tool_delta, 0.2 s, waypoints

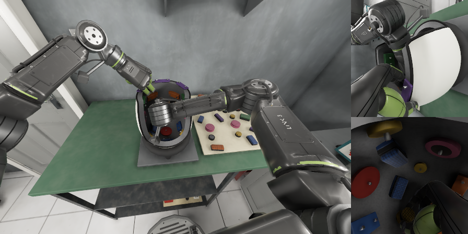R -13 372 441, 60 54 59, -77 17 62, 13, tips 14 27 124, 16 64 125, 7 45 63, -10 43 56, -22 42 51. L -126 247 432, 7 78 62, -86 -28 44, 15, tips 14 -32 124, 23 -61 125, 5 -61 125, -10 -43 56, -22 -42 51. Base. Camera 505, 0 68 73, 100 0 0

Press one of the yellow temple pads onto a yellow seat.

R503500503498497500487t501513497i501489497r500500500l500500500 L501497501500500501486t509448465i496527487m500524486r500501500l500500500 B500500500
